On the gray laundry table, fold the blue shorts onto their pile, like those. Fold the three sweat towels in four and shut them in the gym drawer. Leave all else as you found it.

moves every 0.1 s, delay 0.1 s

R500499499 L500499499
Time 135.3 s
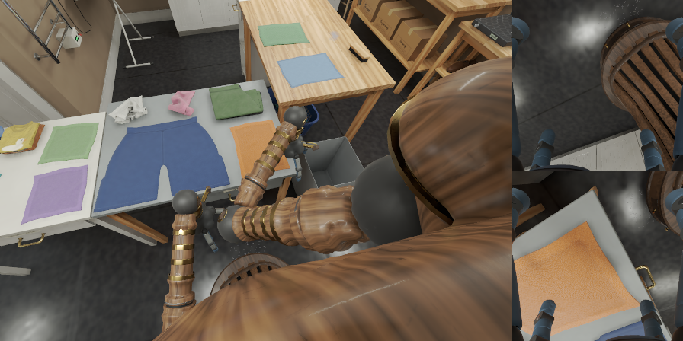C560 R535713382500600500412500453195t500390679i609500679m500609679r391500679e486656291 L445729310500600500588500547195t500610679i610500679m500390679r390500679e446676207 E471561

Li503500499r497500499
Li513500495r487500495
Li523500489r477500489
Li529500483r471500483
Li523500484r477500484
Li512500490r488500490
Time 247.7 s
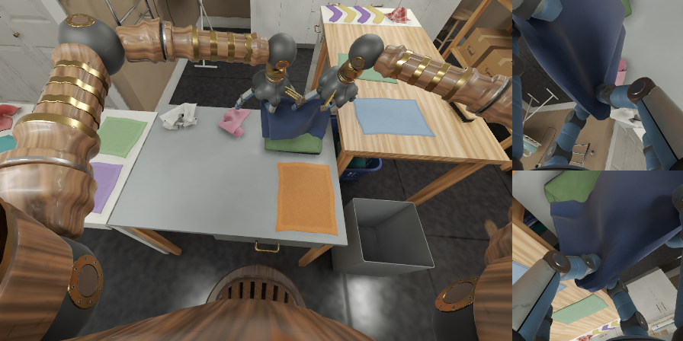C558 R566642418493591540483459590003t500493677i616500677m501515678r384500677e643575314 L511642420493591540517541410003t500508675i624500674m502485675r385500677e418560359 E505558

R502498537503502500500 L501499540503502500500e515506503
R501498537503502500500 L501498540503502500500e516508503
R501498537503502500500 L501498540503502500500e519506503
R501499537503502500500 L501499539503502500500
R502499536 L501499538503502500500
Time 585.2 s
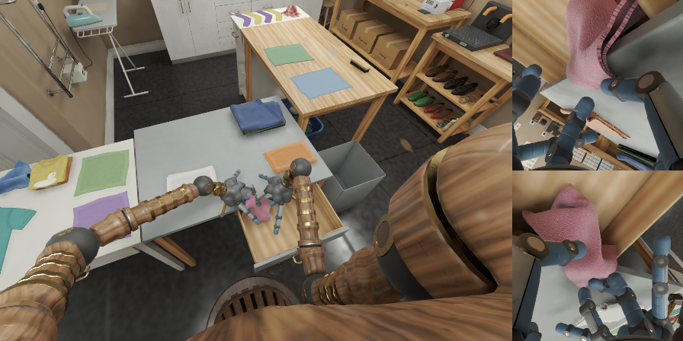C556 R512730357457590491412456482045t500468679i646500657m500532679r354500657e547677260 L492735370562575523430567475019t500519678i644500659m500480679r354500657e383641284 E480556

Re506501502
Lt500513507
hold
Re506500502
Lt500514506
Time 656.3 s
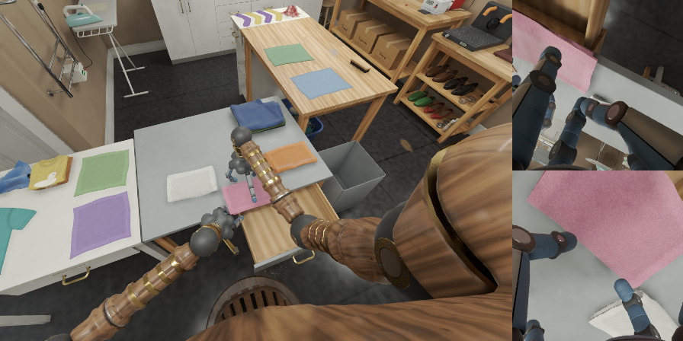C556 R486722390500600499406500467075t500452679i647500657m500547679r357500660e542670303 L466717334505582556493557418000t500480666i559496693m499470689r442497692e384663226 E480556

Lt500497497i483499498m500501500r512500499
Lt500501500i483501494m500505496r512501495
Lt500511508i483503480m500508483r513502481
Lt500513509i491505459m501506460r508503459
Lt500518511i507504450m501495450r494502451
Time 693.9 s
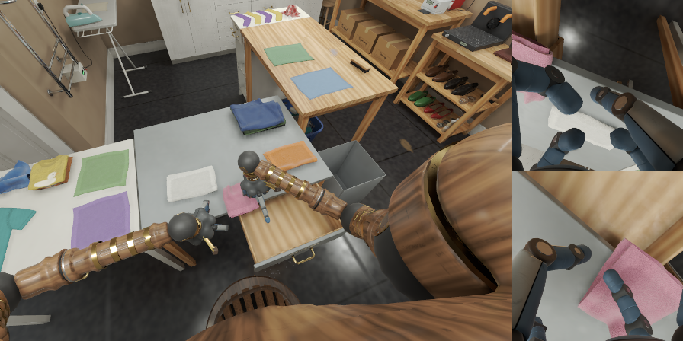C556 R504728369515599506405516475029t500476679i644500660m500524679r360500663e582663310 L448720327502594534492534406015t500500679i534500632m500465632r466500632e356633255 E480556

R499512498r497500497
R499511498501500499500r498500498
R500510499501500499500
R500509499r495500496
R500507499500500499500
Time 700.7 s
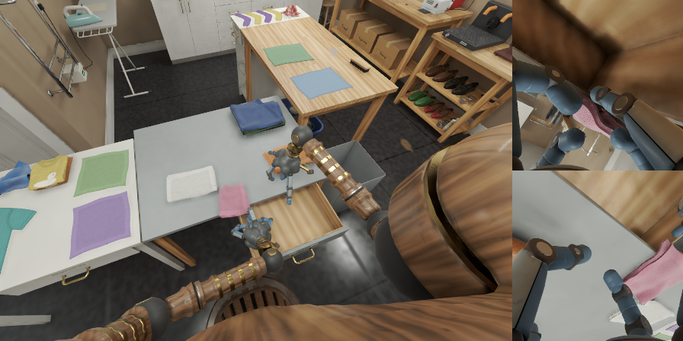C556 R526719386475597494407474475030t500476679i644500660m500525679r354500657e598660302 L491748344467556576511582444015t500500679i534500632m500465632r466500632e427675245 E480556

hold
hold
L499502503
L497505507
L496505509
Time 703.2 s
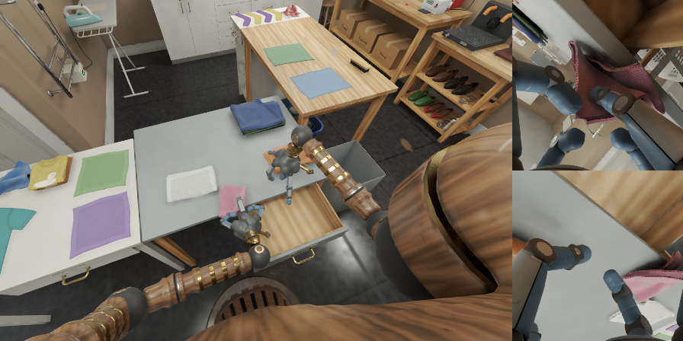C556 R526719386475597494407474475030t500476679i644500660m500525679r354500657e599660302 L480729352469541586513591461015t500500679i534500632m500465632r466500632e411671251 E480556

L487497495
L487500495
L489503495
L491507496
L495508497
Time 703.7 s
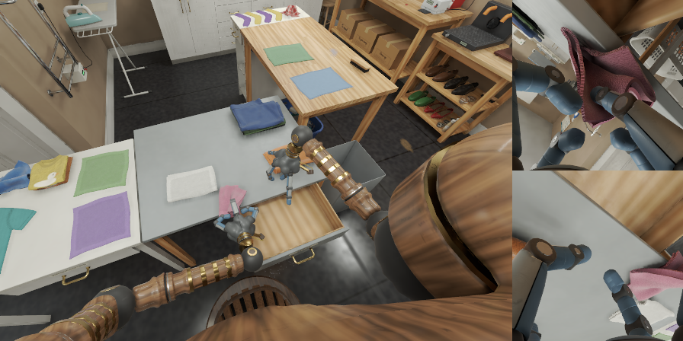C556 R526719386475597494407474475030t500476679i644500660m500525679r354500657e599660302 L474729350469541586513591462015t500500679i534500632m500465632r466500632e404668252 E480556

L499509498
L501508499
L500505499
hold
hold
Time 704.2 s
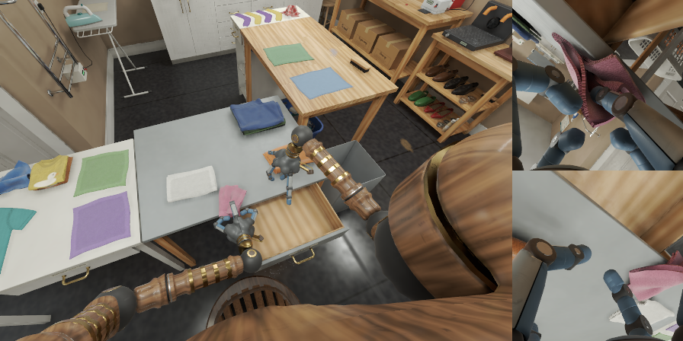C556 R526719386475597494407474475030t500476679i644500660m500525679r354500657e599660302 L473734350469541586513591462015t500500679i534500632m500465632r466500632e405669251 E480556

hold
hold
L502496500
L505493502501499499500
L508493503
L511495503
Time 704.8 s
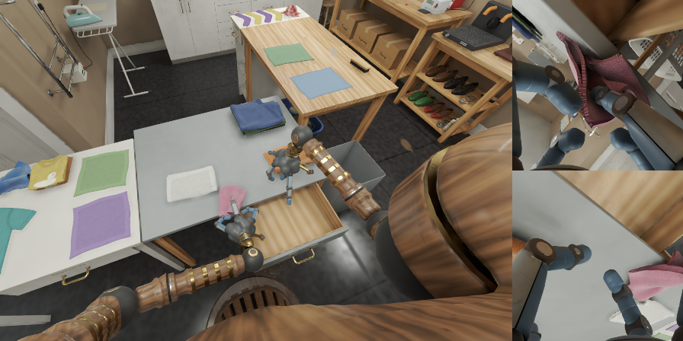C556 R526719386475597494407474475030t500476679i644500660m500525679r354500657e599660302 L475732351469541586514591462015t500500679i534500632m500465632r466500632e406669251 E480556

L513499503
L514502504
L514506504500501500500
L513509504
L512510504497500501500
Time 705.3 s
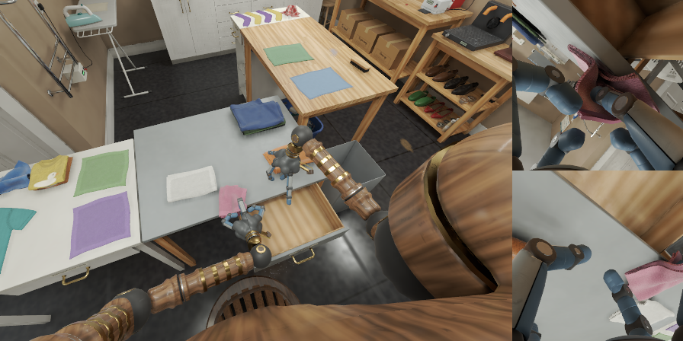C556 R526719386475597494407474475030t500476679i644500660m500525679r354500657e599660302 L483734354469541586514591462015t500500679i534500632m500465632r466500632e416672250 E480556

L512511503493500501500
L510512502492500501500
L507512502493500502500
L506513500493501501500
L504513499494501500500
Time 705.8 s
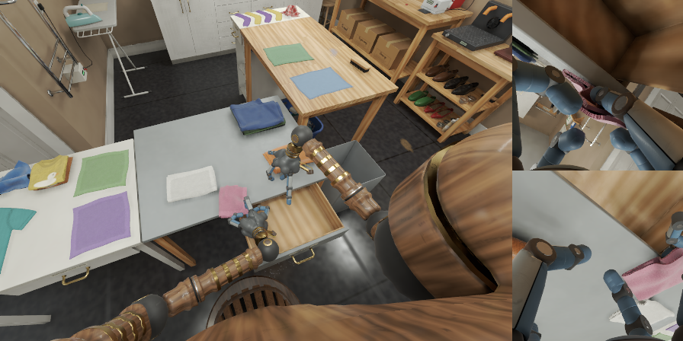C556 R526719386475597494407474475030t500476679i644500660m500525679r354500657e598660302 L488741355467550580512587451015t500500679i534500632m500465632r466500632e426674247 E480556

L501513499495500500500
L500514498496500500500
L500512496498500500500
L501510494499500500500
L501506491
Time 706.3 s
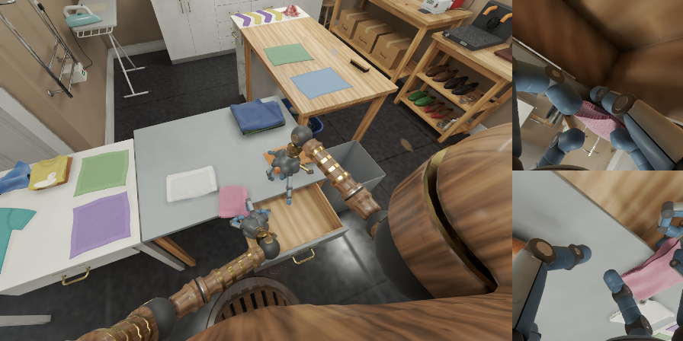C556 R526719386475597494407474475030t500476679i644500660m500525679r354500657e598660302 L489748354466555576511583445015t500500679i534500632m500465632r466500632e431675245 E480556

L502502487
L502499485
L502498484
L501496485
L501492486
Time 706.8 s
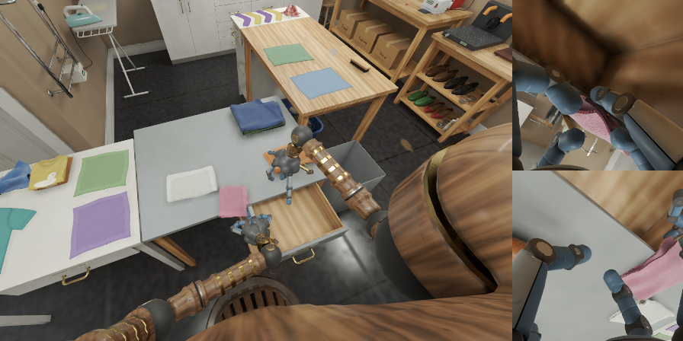C556 R526719386475597494407474475030t500476679i644500660m500525679r354500657e598660302 L490749347467556576511583445015t500500679i534500632m500465632r466500632e428675244 E480556

L497488487503500499500
L493486488507500499500
L487486489509500499500
L483488489510500499500
L478492490509500499500
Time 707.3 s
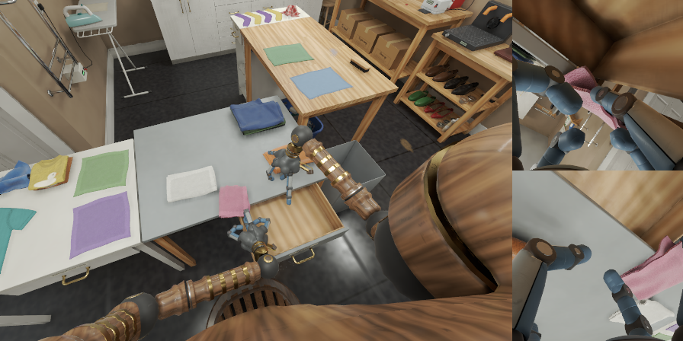C556 R526719386475597494407474475030t500476679i644500660m500525679r354500657e598660302 L486742341469546583513589455015t500500679i534500632m500465632r466500632e416672249 E480556

L475495491508500498500
L475498493507499499500
L479499494505499501500
L486500496
L493500498
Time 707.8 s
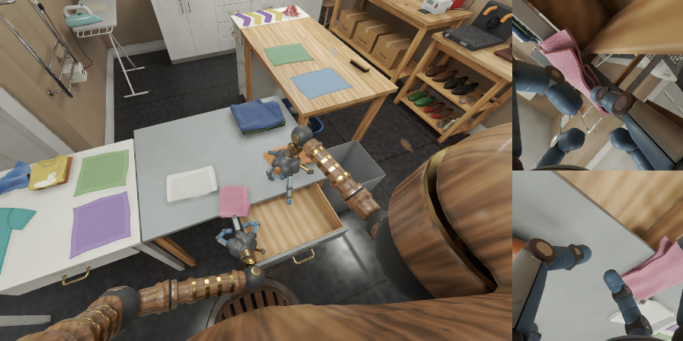C556 R526719386475597494407474475030t500476679i644500660m500525679r354500657e599660302 L475741338469538587513593465015t500500679i534500632m500465632r466500632e406669252 E480556

hold
L499499499
hold
hold
L500500499501500500500
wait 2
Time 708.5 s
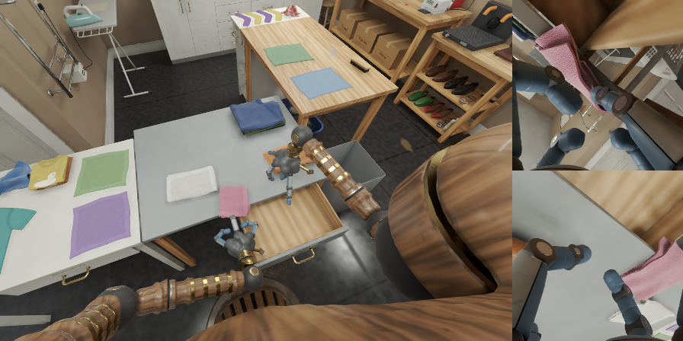C556 R526719386475597494407474475030t500476679i644500660m500525679r354500657e599660302 L474741338469537587513593465015t500500679i534500632m500465632r466500632e406669252 E480556

L499499499t500501501i500500501m500500501r500500501
Lt500519508i510500519m500495516r491500519
Lt500555512i544500542m500473539r456500542
Lt500582506i582500537m500443544r414500535
Lt500579494i591500509m500438528r406500507
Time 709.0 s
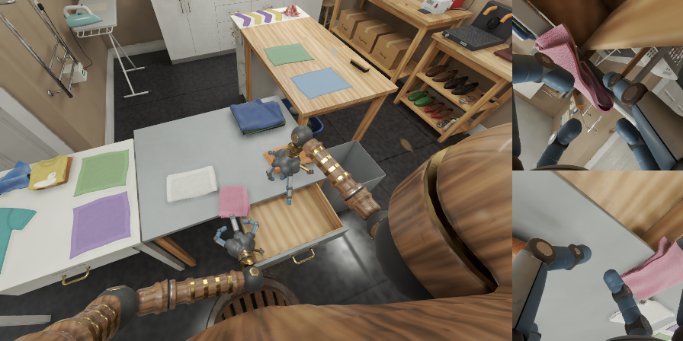C556 R526719386475597494407474475030t500476679i644500660m500525679r354500657e599660302 L474741338469537587513593465095t500554691i576500675m500439671r423500675e406669252 E480556

Lt500556488i564500487r439500489
Lm500476499r473500486
Li512500491r489500492
Li508500493r492500493
Lt500501499r494500495
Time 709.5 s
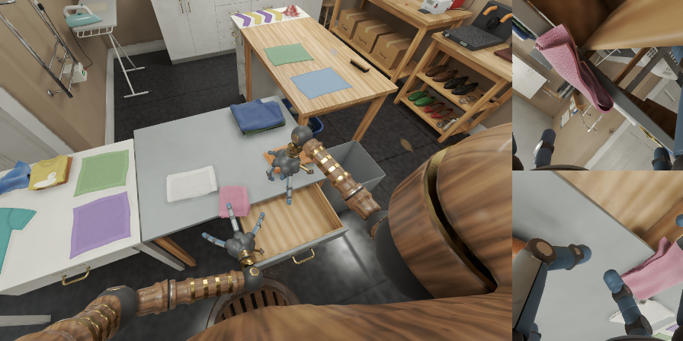C556 R526719386475597494407474475030t500476679i644500660m500525679r354500657e599660302 L474741338469537587513593465195t500609679i642500660m500390679r357500660e406669252 E480556

R499499498500499500500t500496500m500503500 Lt500492499m500504500
R495498497501496500500t500491500m500508500 L500499498t500487500m500509500
R491498496501494499500t500486500m500514500 L500498498t500488500i501500500m500512500
R489498495501492499500t500489500 Lt500492500m500511500
R488498494502491499500 Lt500495500m500511500
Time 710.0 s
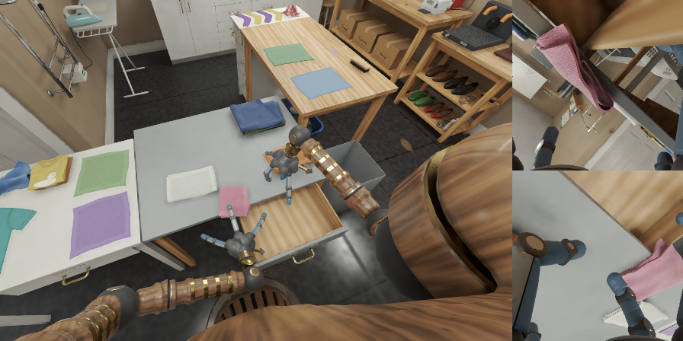C556 R524719385476597493408475469051t500464679i644500660m500535679r354500657e599659303 L474741337469537587513593465175t500596679i647500657m500401679r354500657e406669252 E480556

R487498494502491499500 L500498498t500496500m500511500
R486498494502490499500 Lt500495500m500511500
R485498494502489499500 L500498498t500494500m500511500
R484498494502489499500 L500498498t500493500m500511500
R483498494502489498500 L500498497t500492500m500511500
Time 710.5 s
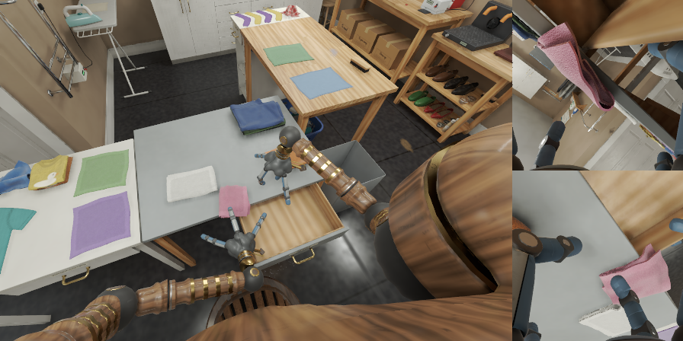C556 R517718383480598492416479451059t500461679i644500660m500539679r354500657e598658308 L474740337469537587513593465150t500588679i646500657m500418679r354500657e406669252 E480556

R483498494502488498500 Lt500492500m500511500
R483498493502487499500 L500498498t500492500m500512500
R482498492502486499500 L501498498t500493500m500512500
R481498493502486499500 L501498498t500492500m500512500
R480499493503486499500 L500498498t500492500m500512500
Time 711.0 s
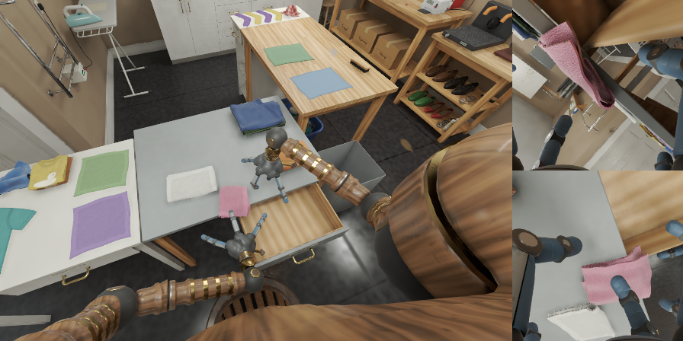C556 R508718379485598491430483431059t500461679i644500660m500539679r354500657e596655315 L475739336469537587513593465120t500575679i646500657m500435679r354500657e406669252 E480556

R480499493503486498500 L500497497t500490500m500512500
R480499493503486498500 Lt500488500m500513500
R480499493502486499500 L500498498t500488500m500513500
R479499492502485499500 L500498498t500487500m500512500
R479500493503485499500 L501497497t500487500m500506500
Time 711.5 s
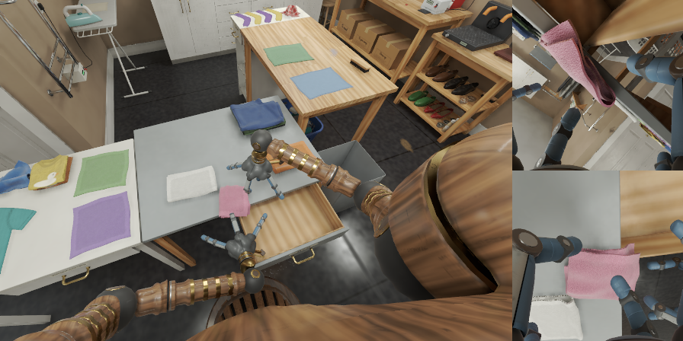C556 R496718376491599492454489412059t500461679i644500660m500539679r354500657e590651326 L475738335469537587513593465080t500556679i646500657m500456679r354500657e405669252 E480556

R480501494503485498500 L501497497t500487500m500505500
R480502494502486498500 Lt500494499m500502499
R480504494502486499500 L500498498t500492497i498500502m500515495r504500503
R481505494503486499500 L500498497t500497500i499500500m500501500r500500501
R481506495503486499500 L500498497t500497501
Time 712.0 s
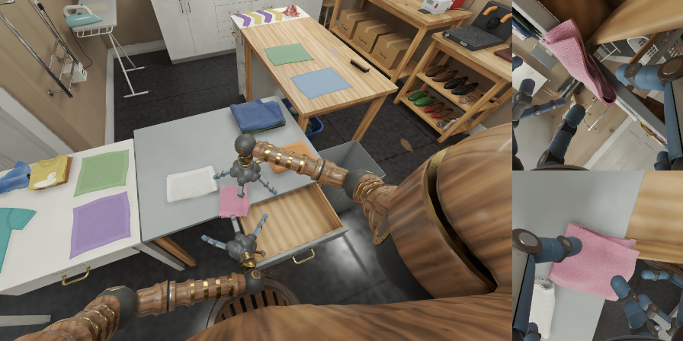C556 R485720373496600495480495402059t500461679i644500660m500539679r354500657e583647334 L476737334469537587513593465055t500541678i645500659m500467677r356500659e406669251 E480556

R482507495503486499500 L500498498t500498501i501500499
R483507496503487499500 L501497498i505500496
R485508496502488499500 Lt500499500i505500496
R487510496502488499500 L501498497m500499500
R490511497502491499500
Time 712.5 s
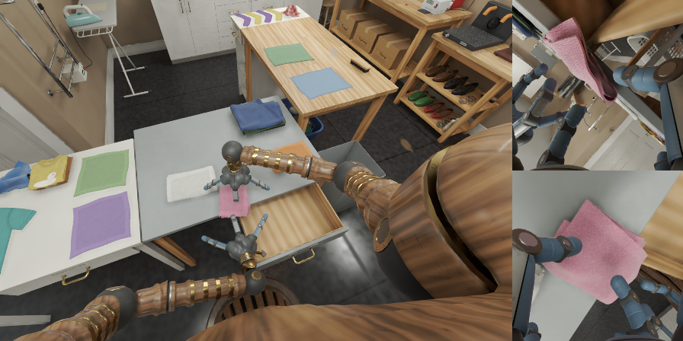C556 R477724372499600498502498400059t500461679i644500660m500539679r354500657e577645339 L476737334469537587513593465059t500540679i646500658m500461679r354500657e406669251 E480556

R493512498501494499500 L500498498
R495513498501497500500 L500498498
R497513498 L501498498
R498512498 L501498498
R499511498 L501498498
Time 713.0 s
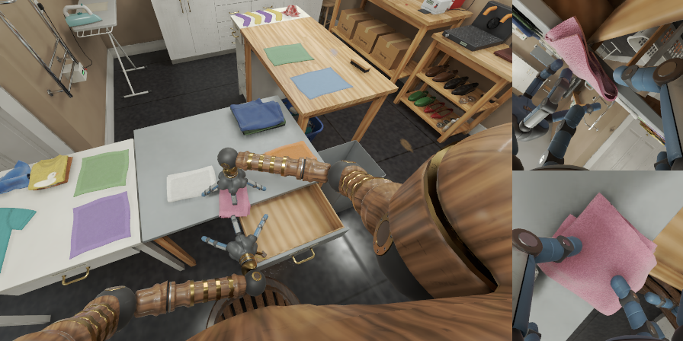C556 R474733371500600500510500401059t500461679i644500660m500539679r354500657e572646339 L477736333469537587513593465060t500540679i645500659m500460679r354500657e405669251 E480556

R499510498
R499509499 L500499498
R500507499 L500498498
R500505499
Rt500499501
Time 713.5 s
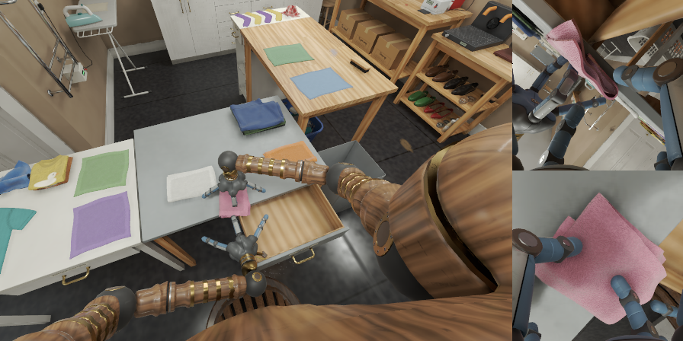C556 R474736372500600500510500401058t500461678i644500660m500539678r354500657e571647339 L477735333469537587513593465060t500540679i645500659m500460679r354500657e405669252 E480556

Rm499501501
hold
Rt500498501m499501501
L501499499
R503506500m499501501 L504498500
R505507502500499500500 L508497501
R508506503500498500500t500497501 L510496502
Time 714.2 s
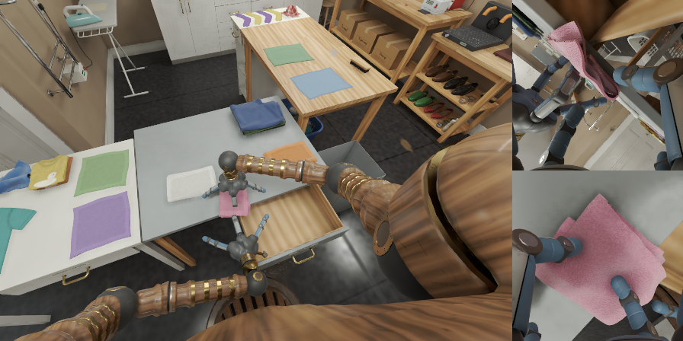C556 R474736372500600500511500401058t500462678i644500660m499540678r354500657e571647339 L478735334469537587513593465060t500540679i645500659m500460679r354500657e406669252 E480556

R509506503m501501501 L511496503
R510506504500499499500 L513496503
R512506504500498499500t500495502m504502502 L514496503
R513506505500498499500m505502502 L515497504
R512506504500498499500m506503502 L516497504
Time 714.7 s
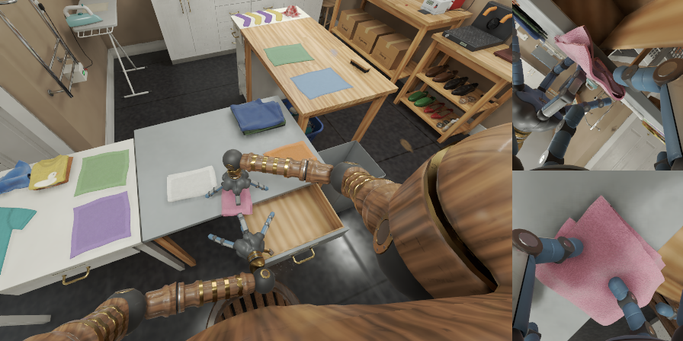C556 R478736374499600500515500401057t500462678i644500660m496539678r354500657e574646339 L485733335468537587513593465060t500540679i645500659m500460679r354500657e412671251 E480556

R512506504500498499500t500494503 L516498504501500501500
R513506504500498499500m507504503 L517498505
R514506505500498499500t500494503m507504503 L518499506
R515506505500497499500 L518499506
R515507505500497499500t500494502m507505502 L518500506
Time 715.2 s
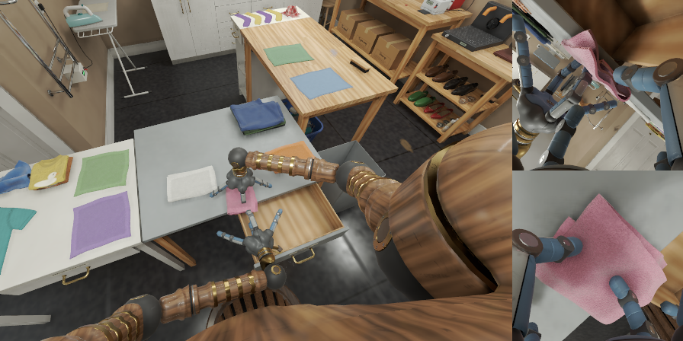C556 R484736377499600500520500402058t500461679i644500660m499538679r354500657e579644339 L495732339467536587513593466060t500540679i645500659m500460679r354500657e424674246 E480556

R514507505500498499500 L519500506501501500500
R514507504500498499500 L519501506
R514507505500497499500m506506502 L519500506
R514507505500497499500 L518500507e530504475
R514507505500498498500 L517501507
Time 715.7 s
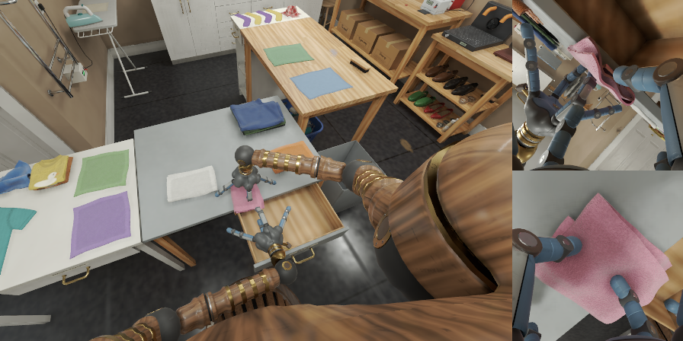C556 R489736379499600500526500403059t500460679i644500660m500538678r354500657e584643339 L505733343468536588512593466060t500540679i645500659m500460679r354500657e440677236 E480556

R515506504500498498500m506506503 L517502506501501500500
R514506504500498499500m505507503 L517503505
R513507504500498499500 L515504505
R512507503500498499500 L514505506
R512507504500498499500 L512506506
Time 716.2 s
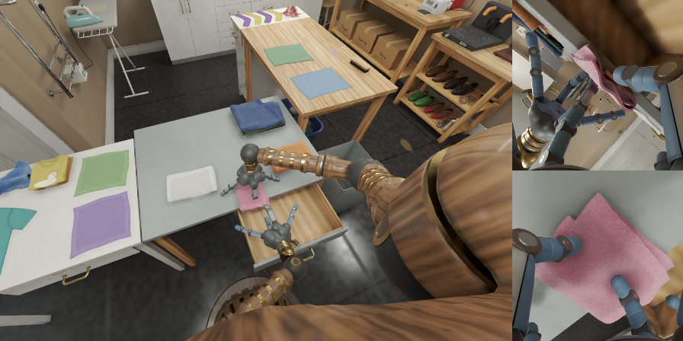C556 R495736382499600500530501404059t500460679i644500660m501539678r354500657e587641340 L513735347468535588512593467060t500540679i645500659m500460679r354500657e462675220 E480556

R511507504500498499500m504508503 L511507506501500500500
R510507503500498499500 L509507505
R510507503500498499500 L509506504
R510507503 L508506504
R509507502500499498500m505508503 L506505503e507498507
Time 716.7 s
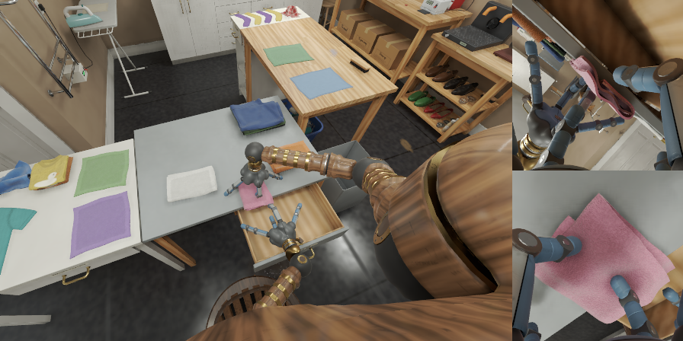C556 R498736383499600500533500406059t500460679i644500660m500539679r354500657e590640339 L518739349467535588512594467060t500540679i645500659m500460679r354500657e473672220 E480556

Rm505509503 L503503501e501500505
R504507500 L500501500500501500500e499500502
hold
hold
hold
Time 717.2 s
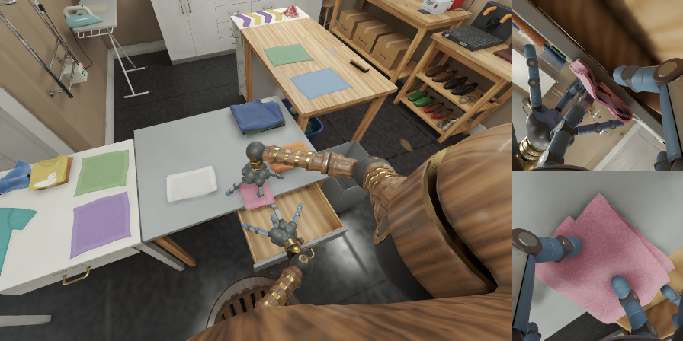C556 R500736384499600500534500406059t500460679i644500660m500539679r354500657e590639340 L520740350468535588511594467060t500540679i645500659m500460679r354500657e475672222 E480556

R503503499t500498501i502500498m502504502 L499500502t500497500m500503500
R503499500t500503499i501500499m501496499r502500502 L499500504501500500500t500495500m500505500
R503495501t500507498i498500502m500490497r507500506 L500501505t500495500m500505500
R503491502500501500500t500508497i494500505m500488496r507500506 L500501505t500495500m500505500
R503492503500502501500i491500507m500492497r508500506 L499501505t500493497i500500499m500512495r502500502
R503495504500504501500t500502500i491500507m500498500r508500506 L499501505t500498500i501500498m500502500r500500501
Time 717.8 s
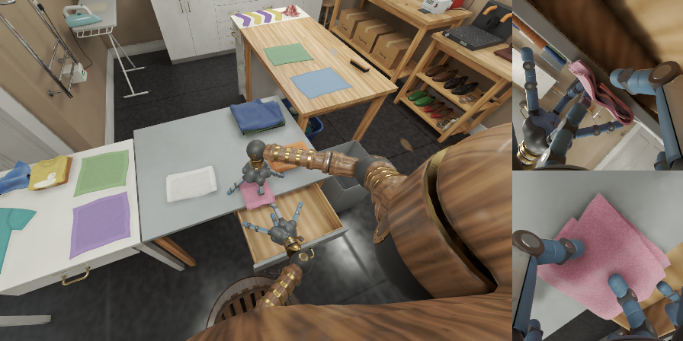C556 R501734384500600500533500406046t500466677i641500662m500532676r359500662e591638339 L520741352468534588511594468049t500534679i645500659m500465679r354500657e476671223 E480556

R503497505500505502500t500493503i507500494m500510504r493500494 L498501506501500500500t500495498i501500499m500509497r502500502
R504498506499506503500i511500490 L498501506t500502501i504500496m500496502r500500499
R505499505499505502500 L498501505t500502501
Ri505500496 Lr496500496
Ri503500497m500501500 Li503500497r497500497
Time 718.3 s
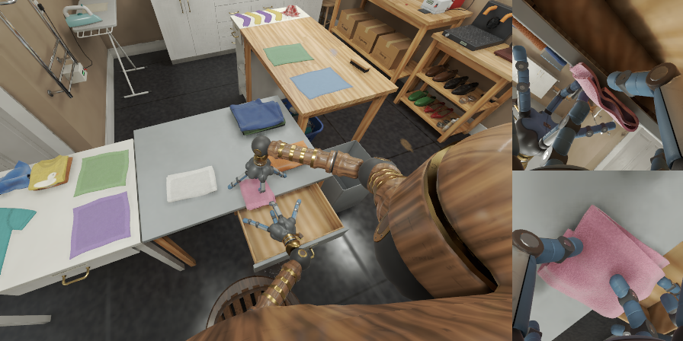C556 R503733387496600499525500403057t500461679i641500662m500538679r355500658e593639337 L519742355468533589511594469041t500531678i641500662m500470678r358500661e479670225 E480556

R499499499 L499499499i503500497r497500497
R501499500500501501500i505500496 L499499500i503500497r497500497
R503499501500503501500i505500496 L499499502i506500494r497500497
R505499502500505502500 L498500504r497500497
R506500503500506503500i504500496 L498500506501500500500
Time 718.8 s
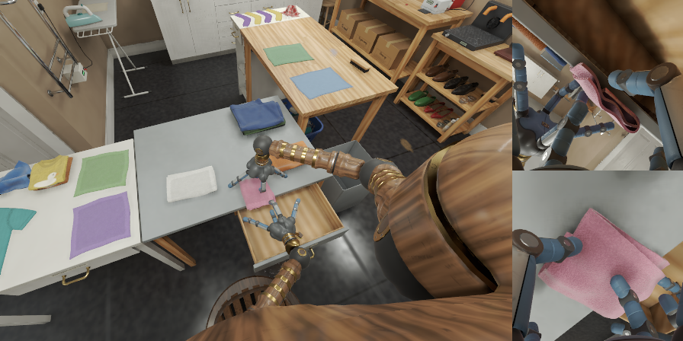C556 R504733388495600499523500403058t500461679i642500661m500539679r354500658e594639337 L519742356468533589511594469044t500532679i639500664m500468679r360500663e479670226 E480556

R507500503500506503500i502500498 L497500507r497500497
R507500504500507503500 L498500507r496500497
R507501503500507503500 L497500507501500500500
R506504502499507503500 L498500506t500499500m500501500r492500493
R504506501499505503500 L497500506t500495500m500504500
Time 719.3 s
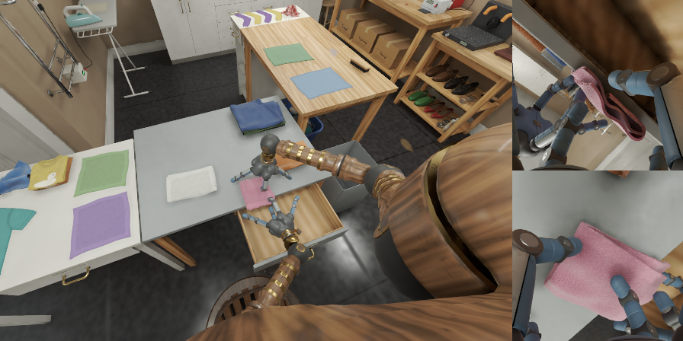C556 R507733390489599499510500401058t500461679i646500658m500539679r354500657e598641332 L518742361468532589511595470044t500532679i640500663m500468679r360500663e481669229 E480556

R502506500500503502500 L498500506
R501506499 L497500505501501500500t500495500m500505500
R500505499 L498499504t500495500m500505500
R500503499 L498499503t500495500m500505500
Lt500495500m500505500
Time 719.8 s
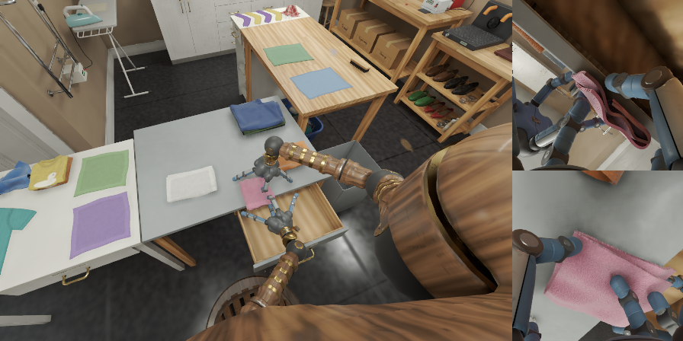C556 R508737391486599499505500400058t500461679i646500658m499538679r354500657e599643329 L517742365468531590511595471031t500525679i640500663m500474679r357500661e482668231 E480556

Lt500495500m500505500
Lt500495500m500505500
Lt500495500m500505500
Rm502501500 Lt500495500m500505500
Lt500495500m500506500
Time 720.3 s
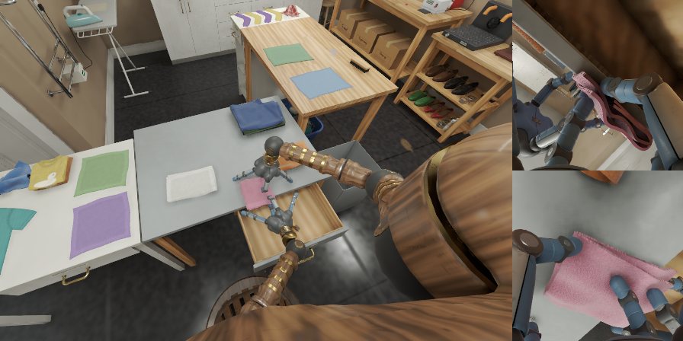C556 R509737391486599499505500400058t500461679i646500658m499538679r354500657e598643329 L517742365468531590511595471017t500517679i640500663m500480679r357500661e482668232 E480556

Lt500495500m500506500
Rm502501501 Lt500495500m500507499
Lt500495500m500508499
Lt500494499m500508498
Lt500493499m500504498
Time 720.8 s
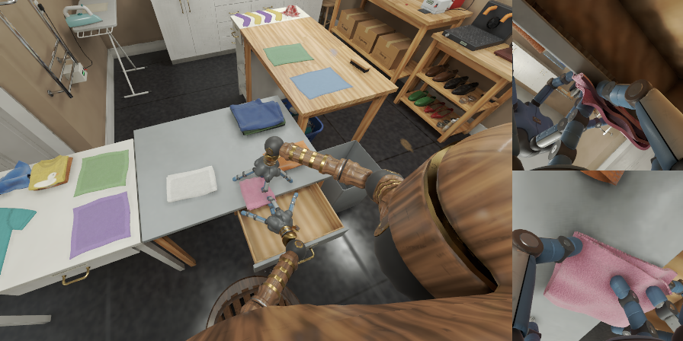C556 R509737391486599499505500400058t500461679i646500658m499539679r354500657e599643329 L517742365468531590511595471007t500511680i640500663m500485681r357500661e482668231 E480556

Lt500492498m500508496
L499500499t500483490i504500497m500527484r499500499
Rm503501501 Lt500473480i500501500m500544468r503500502
Lt500467473i496500503m501553456r506500505
Li492500506r507500506
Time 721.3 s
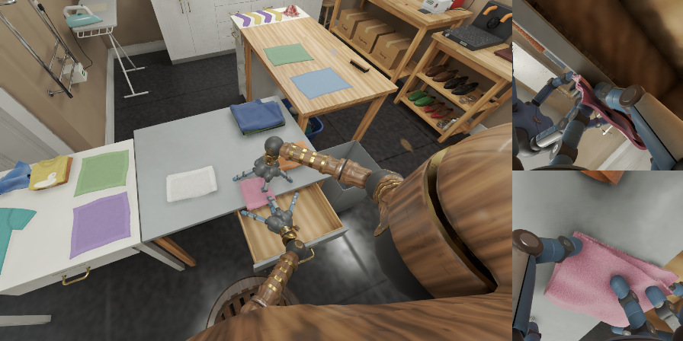C556 R509737391486599499505500400058t500461679i646500658m500539679r354500657e599643329 L517742365468531590511595471002t500507680i641500662m499486681r361500664e482668232 E480556

Li492500506m501551457r505500504
Li492500506r505500503
R499501499m502502501 Li492500505r504500503
R499502499
Lr499500499
